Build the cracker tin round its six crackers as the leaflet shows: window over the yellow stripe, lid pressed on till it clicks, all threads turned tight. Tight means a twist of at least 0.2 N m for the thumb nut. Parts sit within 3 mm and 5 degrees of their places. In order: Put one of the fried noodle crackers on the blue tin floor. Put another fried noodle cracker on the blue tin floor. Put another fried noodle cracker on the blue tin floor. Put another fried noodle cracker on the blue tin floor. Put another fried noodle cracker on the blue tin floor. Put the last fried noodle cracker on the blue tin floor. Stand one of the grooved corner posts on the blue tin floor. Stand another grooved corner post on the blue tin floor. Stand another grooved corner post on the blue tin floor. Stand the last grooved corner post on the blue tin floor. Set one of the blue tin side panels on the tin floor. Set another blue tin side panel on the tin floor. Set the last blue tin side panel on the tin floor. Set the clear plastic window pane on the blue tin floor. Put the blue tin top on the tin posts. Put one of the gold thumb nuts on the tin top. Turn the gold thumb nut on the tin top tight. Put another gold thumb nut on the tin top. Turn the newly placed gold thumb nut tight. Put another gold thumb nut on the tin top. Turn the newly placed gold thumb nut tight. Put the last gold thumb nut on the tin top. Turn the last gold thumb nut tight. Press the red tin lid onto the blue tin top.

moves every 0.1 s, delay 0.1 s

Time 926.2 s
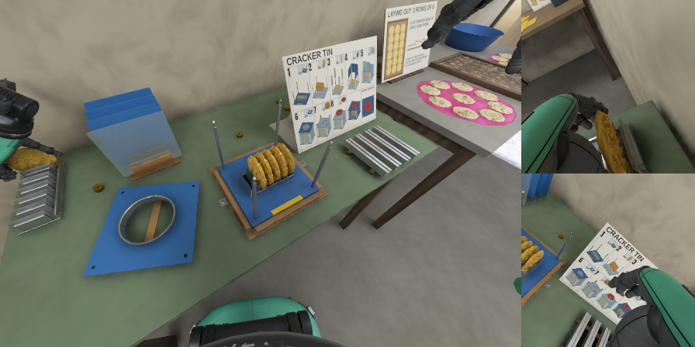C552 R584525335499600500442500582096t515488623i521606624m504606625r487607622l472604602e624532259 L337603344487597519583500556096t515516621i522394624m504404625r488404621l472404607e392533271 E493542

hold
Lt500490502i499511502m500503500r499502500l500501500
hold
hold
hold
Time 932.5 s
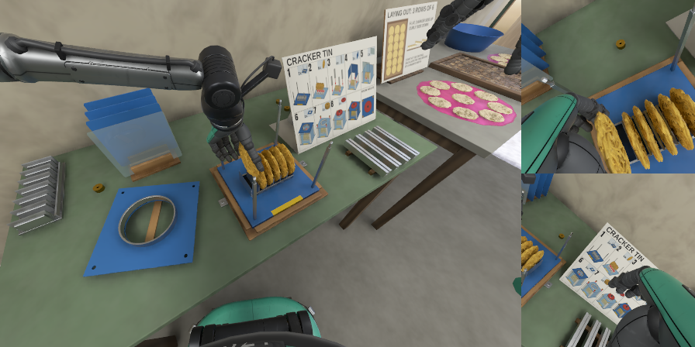C552 R584524335499600500442500582096t515488623i521606624m504606625r487607622l472604602e624532260 L494586328535592480553463424093t516512623i521401626m504408625r487407621l472406607e414513285 E493542

L499518500500499500500
L499508499
hold
hold
L500500500
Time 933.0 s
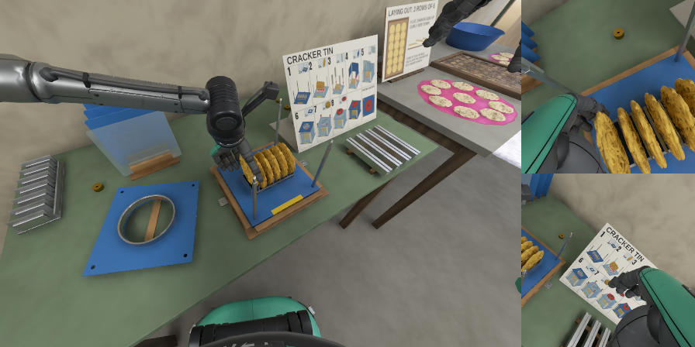C552 R584524335499600500442500582096t515488623i521606624m504606625r487607622l472604602e624532260 L494592328535591481554463424093t515512623i521401625m504408625r487407621l472406607e414515286 E493542

Lt501492502m500494500
hold
Lm500494500
Lm500494500
Lt500493502m500494500
hold
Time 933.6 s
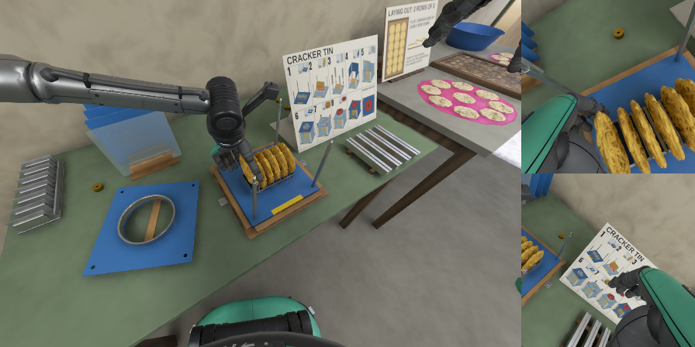C552 R584524335499600500442500582096t515488623i521606624m504606625r487607622l472604602e624532260 L494592328535591481554463424096t515512623i521401625m504398626r487407621l472406607e414515286 E493542

Lm500497500
hold
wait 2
L500506500
L500513500
L500517500
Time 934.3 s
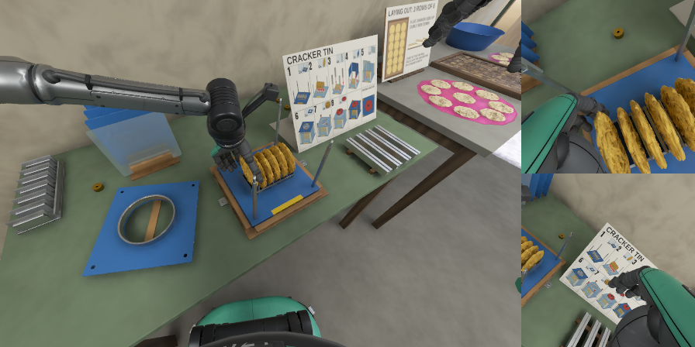C552 R584524335499600500442500582096t515488623i521606624m504606625r487607622l472604602e624532260 L494596328535591480554463424096t515512623i521401625m504396626r487407621l472406607e414516286 E493542

L500514500
L500509499
L500503499
hold
hold
Lt498507498i500495499m500494499r501494499l501495498
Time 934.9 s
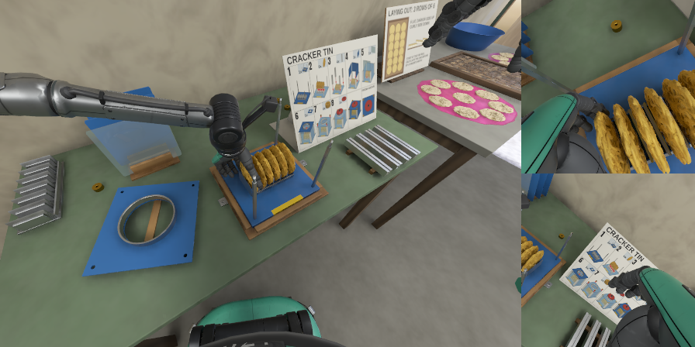C552 R584524335499600500442500582096t515488623i521606624m504606625r487607622l472604602e624532260 L494599328535591480554463424096t515513623i521401625m504395626r487407621l472406607e415518287 E493542

hold
Lt498508497i501495499m500494499l500495498
Lt499508496i501495498m500496499r500496499l499496498
Li500495498m500497500r499496500l499496498
Ll500498499
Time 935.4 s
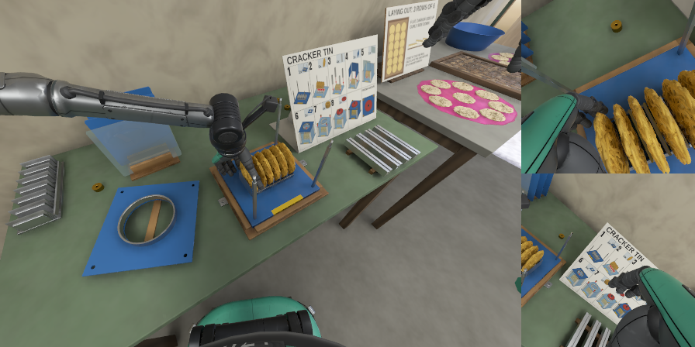C552 R584524335499600500442500582096t515488623i521606624m504606625r487607622l472604602e624532260 L494599328535591480554463424096t513525617i522392623m504387624r487398620l472399604e415518287 E493542

Lt500499500i499500500
Lt500498501r500498500l500498499
Lr500498500
Lt500499501r500498500l499498499
Lr500498500l499498499
Lt500499501r500498500
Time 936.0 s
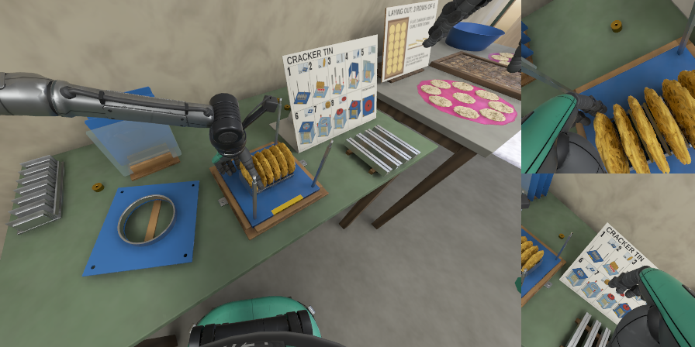C552 R584524335499600500442500582096t515488623i521606624m504606625r487607622l472604602e624532259 L494599328535591480554463424096t513522619i521393623m504387625r487395620l471395602e415518287 E493542

Lt500500499r500498500l500498499
L498496501t502496501i500496498m500501497r501493498l501496497
L495488503l501496497
L494477504t502497501l501496497e495488495
L495466503r500498499l500497498e496483494
L498453502e495478492
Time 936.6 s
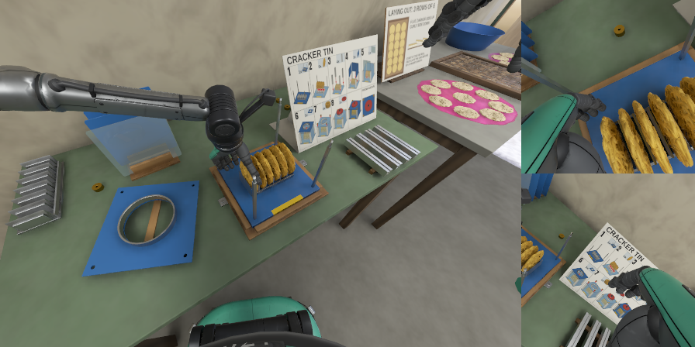C552 R584524335499600500442500582096t515488623i521606624m504606625r487607622l472604602e624532259 L492593329535592481554463424096t515518620i521389621m504388622r488388619l472392600e413514285 E493542

L499441501l499498498e495476491
L500433500e497475490
L500430500e500474490
L500431499l499497498e502474490
L500431500e505475491
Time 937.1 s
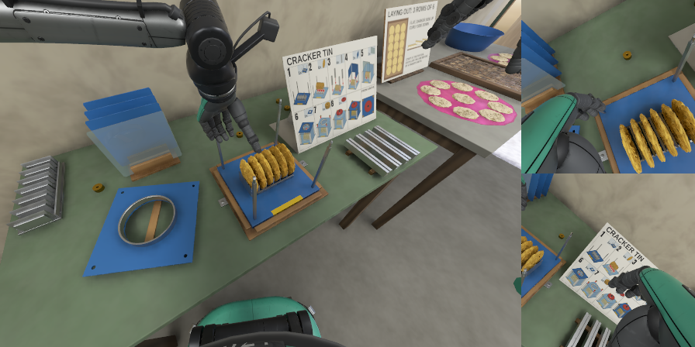C552 R584524335499600500442500582096t515488623i521606624m504606625r487607622l472604602e624532260 L492562330535592481554464424096t515518620i521389621m504388622r488387618l472393600e412502280 E493542

L492434498500502501500e500477488
L480439494501505501500l500500499e490482483
L463454489502508502500l501501500e475491477
L447474485503510503500e461501470
L437493482503512503500
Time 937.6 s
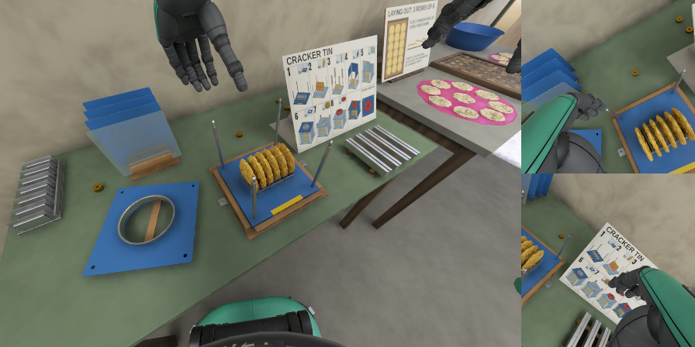C552 R584524335499600500442500582096t515488623i521606624m504606625r487607622l472604602e624532259 L481534327532593481549466420096t515518620i521389621m504388622r488387618l472390598e403495270 E493542

L434505481503512503500
L435510481503513504500
L436511482503513505500e460527455
L436511481503513504500e466528452
L436510481503512504500e471529450
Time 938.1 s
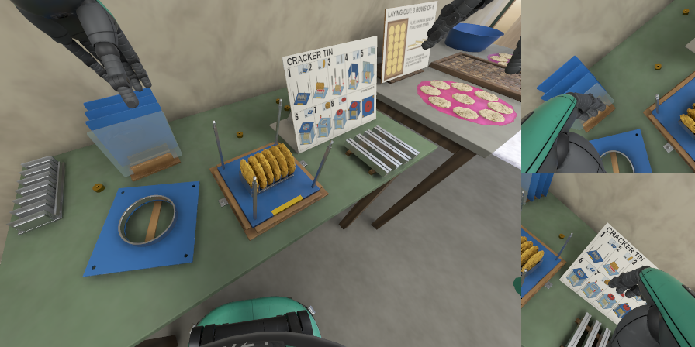C552 R584524335499600500442500582096t515488623i521606624m504606625r487607622l472604602e624532259 L449537318522596480532474409096t515518620i521389621m504388622r488387618l472390598e381508248 E493542

L435510481503513504500e477529449
L435511483503514504500
L435513486505516504500
L435516491506519504500
L436519497508523504500
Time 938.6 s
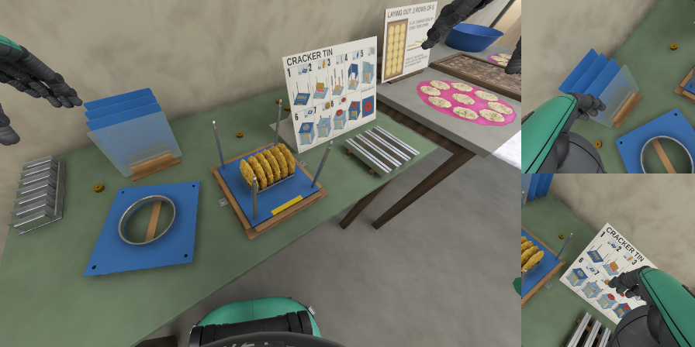C552 R584525335499600500442500582096t515488623i521606624m504606625r487607622l472604602e624532259 L412544310511598484506483402096t515518620i521389621m504388622r488387618l472390598e372524223 E493542

L436522502509526504500
L439527506510527504500
L444535507511526504500
L457545506509521503500
L472553504506513502500e503509490
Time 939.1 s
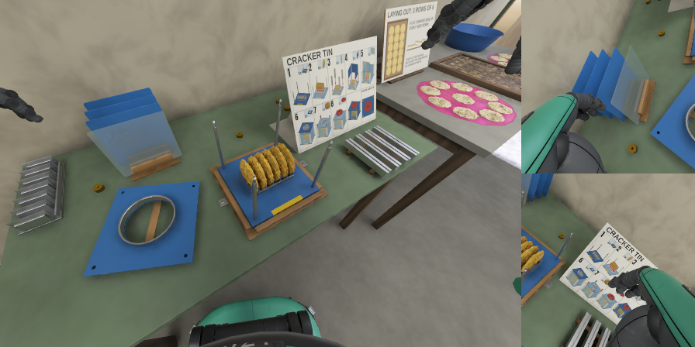C552 R584525335499600500442500582096t515488623i521606624m504606625r487607622l472604602e624532259 L384560313502600497464497407096t515518620i521389621m504388622r488387618l472390598e373531212 E493542

L486551502503506502500e502508493
L495540501e502508495
L499524500e500503497
L501510500
hold
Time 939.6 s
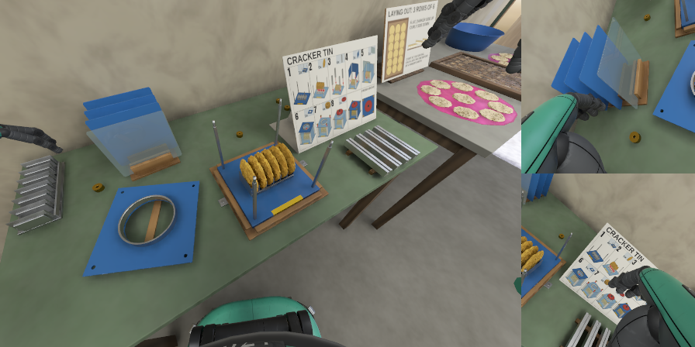C552 R584524335499600500442500582096t515488623i521606624m504606625r487607622l472604602e624532259 L380577314500600499459499409096t515518620i521389621m504388622r488387618l472390598e373533210 E493542

hold
hold
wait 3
Ri501500500r500492501l500499501
Ri502500500m501500500r500462496l502480507
Ri502500500m502500500r502437471l505448498
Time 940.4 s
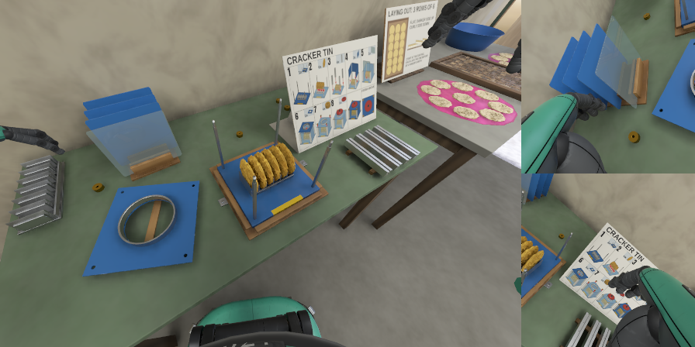C552 R584524335499600500442500582096t515488623i522605624m504606625r488601622l472603603e624532259 L380576314500600499459499409096t515518620i521389621m504388622r488387618l472390598e373533210 E493542

Rr502447450l507438471
Rr502474451l505459452
Rr501495473l502486464
Rl500499485
Rl501500498
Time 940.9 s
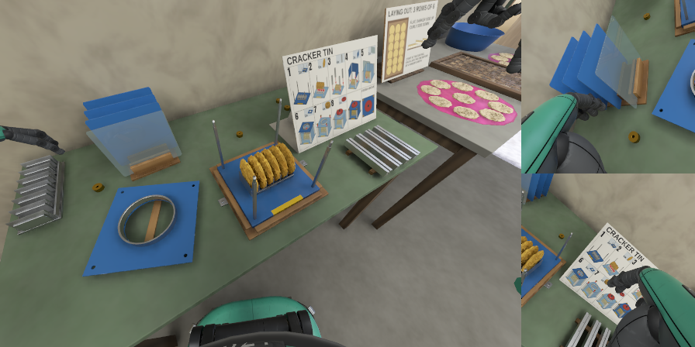C552 R584524335499600500442500582096t515488623i523606624m506606625r490540568l478538564e624532259 L380576314500600499459499409096t515518620i521389621m504388622r488387618l472390598e373533210 E493542

R500497499r500500498l501500498 L500497499e499495499
R500489498l501500498e498495503 L500489499e500481498
R500479498501500500500e495489505 L500479499501501500500e500467498
R500473499l500500498e494484507 L500472499e500461498
R501472499e493482508 L499471499e500463500
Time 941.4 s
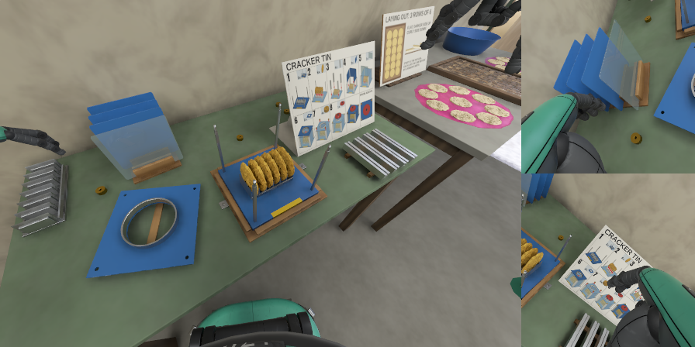C550 R584524336499600501442499582096t515488623i523606624m506606625r490540566l479538562e622534263 L380576316500600500459500409096t515518620i521389621m504388622r488387618l472390598e373528211 E493542

R500475500e493482507 L500475500e500467501
R500481502l500501499e495483503 L500482501e500470501
R500490503499500500500 L500490502499500501500e501480502
R500498502e497498503 L500498501e500490502
hold
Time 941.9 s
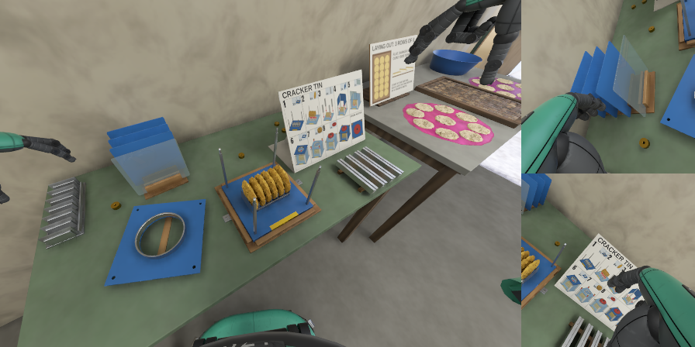C548 R583528342499600500442499582096t515488623i523606624m506606625r490540566l478539560e619540271 L380580321500600499459499409096t515518620i521389621m504388622r488387618l472390598e372529217 E493542

hold
hold
L500499499
hold
B503493500
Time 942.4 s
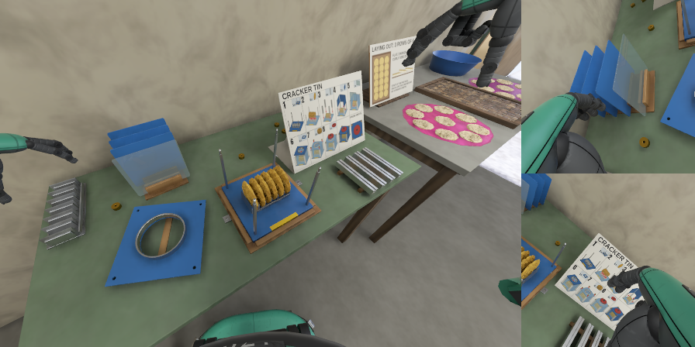C548 R583527342499600500442500582096t515488623i523606624m506606625r490540566l478539560e619540271 L379579321500600499459499409096t515518620i521389621m504388622r488387618l472390598e372528216 E493542

B508482501
B514468502
B518456502
B522446502
B525441503
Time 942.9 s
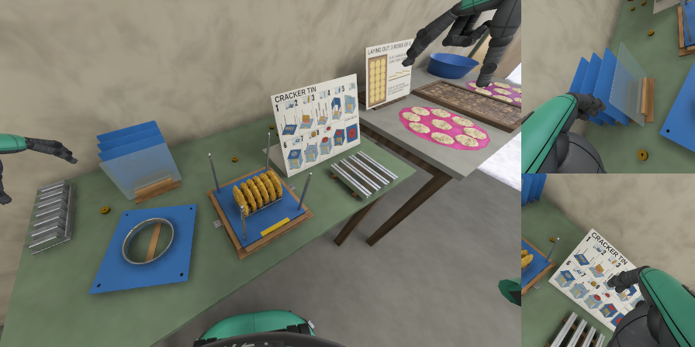C548 R583527342500600500442500582096t515488623i523606624m506606625r490540566l478539560e622540273 L380580321500600499459499409096t515518620i521389621m504388622r488387618l472390598e376528218 E493542

B526440503
B525442503
B522447502
B519455502
B514466502
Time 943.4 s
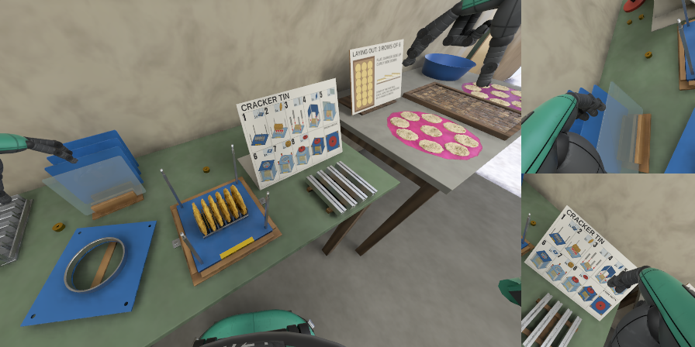C548 R583528342499600500442500582096t515488623i523606624m506606625r490540566l478539560e620540271 L379579320500600499459499409096t515518620i521389621m504388622r488387618l472390598e374528217 E493542

B508480501
hold
hold
hold
hold
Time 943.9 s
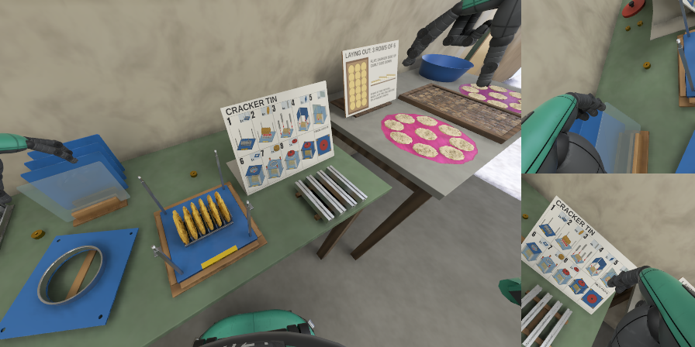C548 R583527342499600500442499581096t515488623i523606624m506606625r490540566l478539560e619540271 L380580321500600499459499409096t515518620i521389621m504388622r488387618l472390598e373528217 E493542

hold
R501515506500507500500t500502501i501495501m500498500
R496529510500516500500t500507501i501489501m500492500
R492545515500525500500t500511501i500486501m500488500
R491555519500531500500t500512501i500488500m500488500
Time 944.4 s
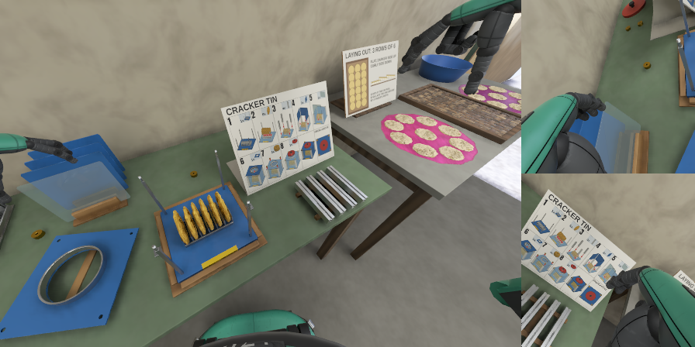C548 R582535344499600500454500589092t515492624i524597626m506601625r490540566l478539560e621542265 L379579321500600499459499409096t515518620i521389621m504388622r488387618l472390598e372528216 E493542

R492563521500534500500t500512500i500489500m500488500
R492565523500535500500t500512500i500489500m500488500
R492565523500536500500t500512500i500488500m500488500
R491564523500536500500t500512500i500488500m500488500
R491564523500536500500t500511500i500490500m500488500
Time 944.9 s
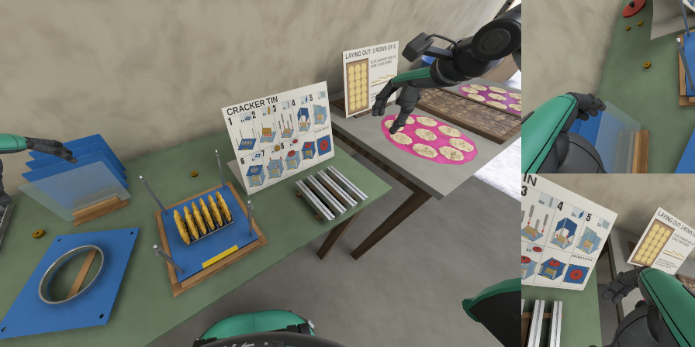C548 R578566355499600499511501599054t515511625i524578626m506582625r490540566l478539560e619551266 L379579321500600499459499409096t515518620i521389621m504388622r488387618l472390598e372528216 E493542

R492565523500536500500t500510500m500490500
R492565523500536500500t500504500i500497500m500495500
R492565522500536499500t500503500m500497500
R491563522500535499500i500498500
R491560521500532499500t500510498i499495499m500494499r500501499l500500498
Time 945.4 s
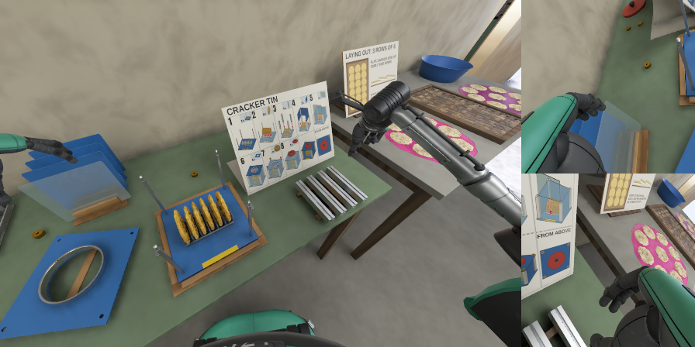C548 R574602367499600499571501571033t515522625i524570626m506570625r490540566l478539560e602569278 L379579321500600499459499409096t515518620i521389621m504388622r488387618l472390598e372528216 E493542

R493547516500526499500t500502500i500499500m500499500r500501500l501500500
R495533511500518499500i500502500m500501500
R497516505501510499500r500500501l500500501
R499505502
hold
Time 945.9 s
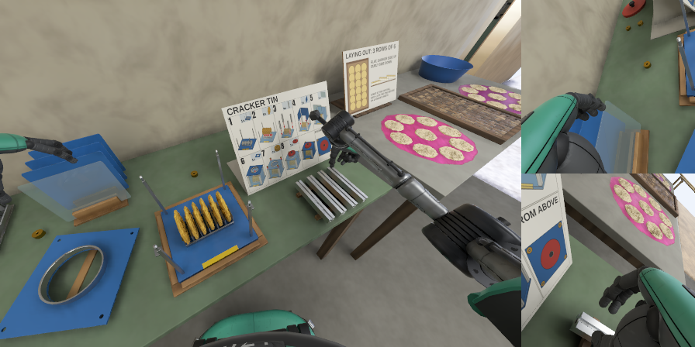C548 R572616372500600500587500549031t515524624i524570625m506570625r490540566l479539560e590575283 L379579321500600499459499409096t515518620i521389621m504388622r488387618l472390598e372528216 E493542

hold
R500500500
R499506500
R498517500
R498525500500499500500
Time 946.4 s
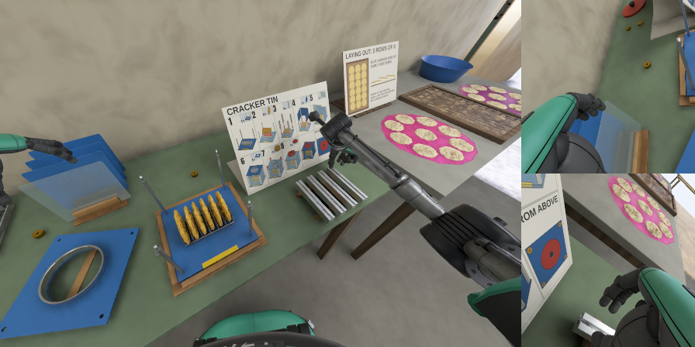C548 R572619372500600500587500549031t515524625i524570625m506570625r490540566l478539560e589575283 L379579321500600499459499409096t515518620i521389621m504388622r488387618l472390598e372528216 E493542

R499526501500499500500
R500520500
hold
hold
R500499500
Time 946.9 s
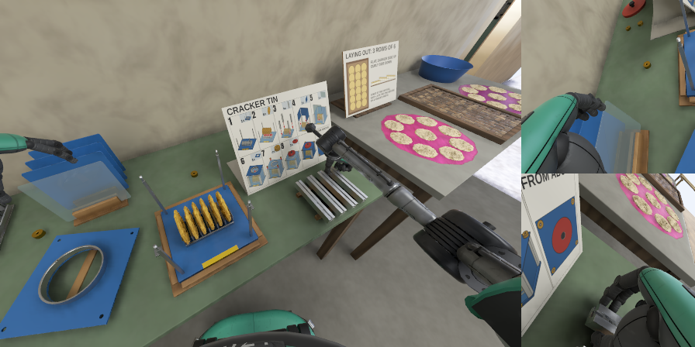C548 R571627372500600500587500550031t515524625i524570625m506570625r490540566l478539560e588578282 L379579321500600499459499409096t515518620i521389621m504388622r488387618l472390598e372528216 E493542

hold
Rt500504500i500497500m500497500
Rt500506500i500495500m500495500
Rt500506500i500495500
Rt500500499i500495500m500495500
Rt500501500m500498500
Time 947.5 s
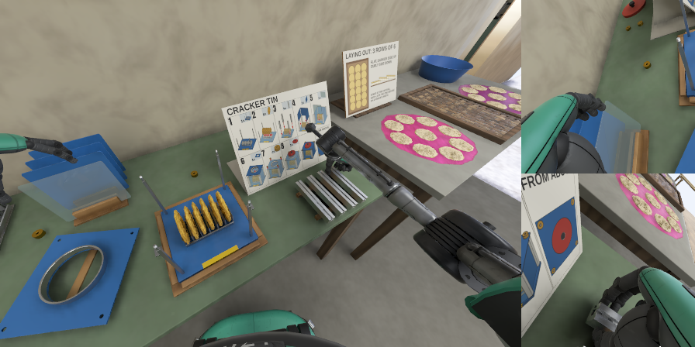C548 R571627372500600500587500550022t515527624i524565626m506565626r490540566l478539560e588578282 L379579321500600499459499409096t515518620i521389621m504388622r488387618l472390598e372528216 E493542

Rt500505499i500498499m500498499r500500499l501500499
Rt501511498i500498499m500498499r500500497l501500497
hold
Ri499497499m500497499r500500497l501500497
Ri499496499r500500497l501501497
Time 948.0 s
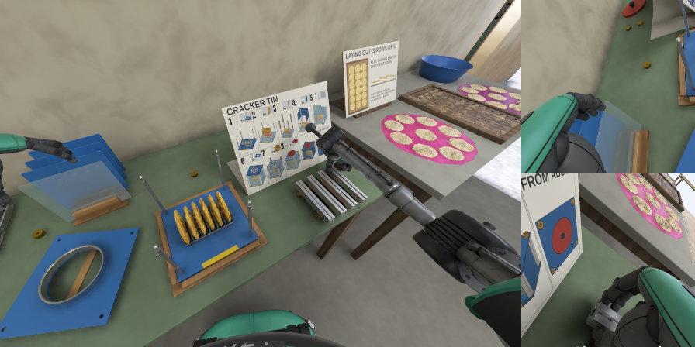C548 R571627372500600500587500550020t515530624i524565625m506565625r490540563l479539556e588578282 L379579321500600499459499409096t515518620i521389621m504388622r488387618l472390598e372528216 E493542

R500498500m500496498
R501489498r500500497l500500498e506495501
R503478495r500500497l500500498
R505470492
R506468489
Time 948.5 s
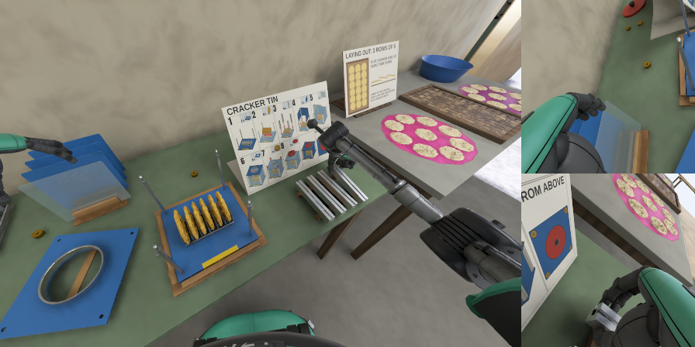C548 R572620370500600500587500550020t515530624i523565625m506564625r490540559l479540553e591575282 L379579321500600499459499409096t515518620i521389621m504388622r488387618l472390598e372528216 E493542

R508468486m500497499r500501499l500501499
R510470483
R512472480
R513474478m500496499r499501499l500501499
R514477476
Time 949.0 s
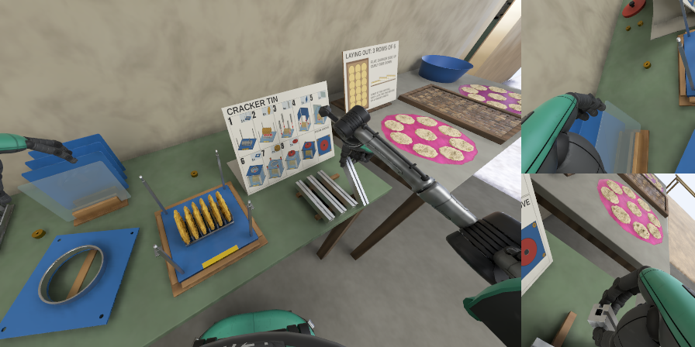C548 R578604360500600501587500549020t515529624i523565625m506565625r490541557l478541552e600572277 L379579321500600499459499409096t515518620i521389621m504388622r488387618l472390598e372528216 E493542

R514479475e522489484
R515482473e524487482
R516484472
R516486472
R515484475
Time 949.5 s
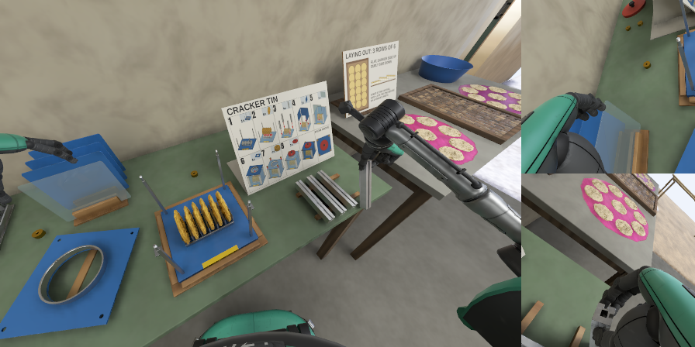C548 R585597348500600501587500549020t515529624i523565625m506565625r490542557l478542551e611566267 L379579321500600499459499409096t515518620i521389621m504388622r488387618l472390598e372528216 E493542

R510477484
R504470493
R500470500
R500477500
R500487500
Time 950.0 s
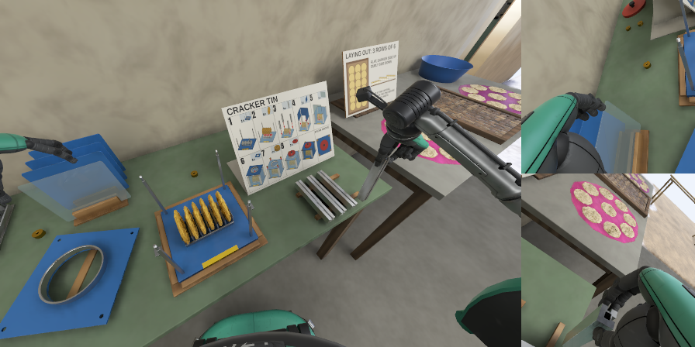C548 R587585344500600500587500549020t515529624i523565625m506565625r490542557l478542551e614562266 L379579321500600499459499409096t515518620i521389621m504388622r488387618l472390598e372528216 E493542

hold
hold
hold
R500499500
R500493500500499500500t501513496i500494498m499493497r500501500e502494502
